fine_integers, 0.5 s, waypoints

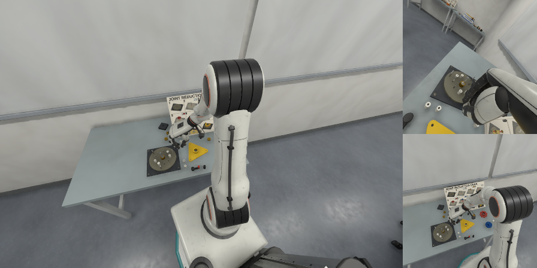R 499 14 107, 2 5 -100, 39 92 5, 3, tips 22 53 176, 34 77 178, 9 78 178, -15 60 80, -31 59 72. Camera 9 120 804, 56 -30 -77, -47 -88 0
49926,1390,10740,6264,30685,812,337,2154,5278,17646,3361,7700,17811,892,7791,17759,-1463,6032,7987,-3113,5929,7240

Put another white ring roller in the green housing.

55846,10624,8746,2355,31257,1159,0,2159,6106,17385,3256,7311,17706,868,7465,17624,-1487,6042,7981,-3005,5835,7292
